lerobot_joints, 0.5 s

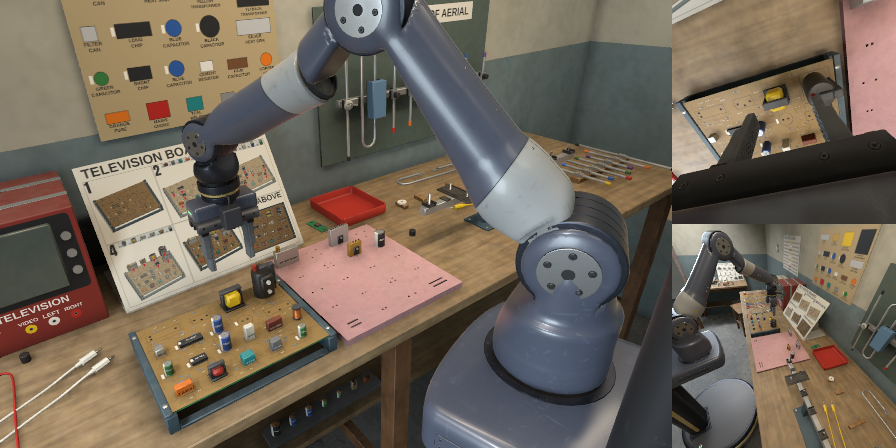R joints -12 48 70 0 62 28, 584 112 121, 0 0 -100, -28 -96 0, 64. Torso joints 525. Base. Camera -31 540 564, 57 -67 -47, -78 -63 -4
{"j1.pos": -12.0, "j2.pos": 48.3, "j3.pos": 69.9, "j4.pos": -0.1, "j5.pos": 61.5, "j6.pos": 28.3, "grip.pos": 58, "t1.pos": 524.8, "forward.pos": 0.0, "left.pos": 0.0, "turn_left.pos": 0.0}

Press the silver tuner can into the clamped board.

{"j1.pos": 0.0, "j2.pos": 51.8, "j3.pos": 66.7, "j4.pos": -0.1, "j5.pos": 61.4, "j6.pos": 16.3, "grip.pos": 60, "t1.pos": 524.7, "forward.pos": 0.0, "left.pos": -0.1, "turn_left.pos": 0.0}
